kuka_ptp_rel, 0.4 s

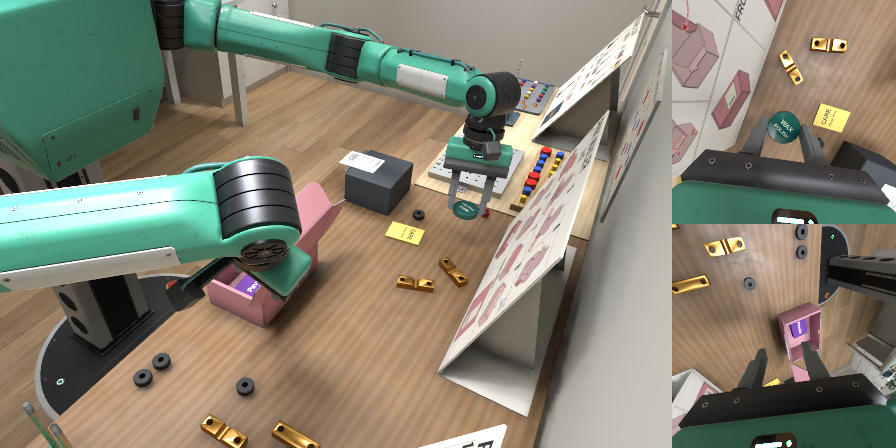R joints 97 36 -95 82 -57 89 -41, 614 -150 192, -33 34 -88, -94 -1 35, 51. L joints 76 32 -66 60 78 -92 -52, 767 278 98, 4 -15 -99, -98 -22 -1, 46. Torso joints 577. Base. Camera 908 -480 632, -38 68 -63, 86 50 2

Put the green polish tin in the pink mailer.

R: PTP_REL {A1 -0.05, A2 -0.03, A3 -0.01, A4 -0.21, A5 0.00, A6 0.07, A7 -0.17}
L: PTP_REL {A1 -4.84, A2 9.43, A3 0.89, A4 25.56, A5 2.07, A6 -1.01, A7 14.22}
L: GRIP(38.6)
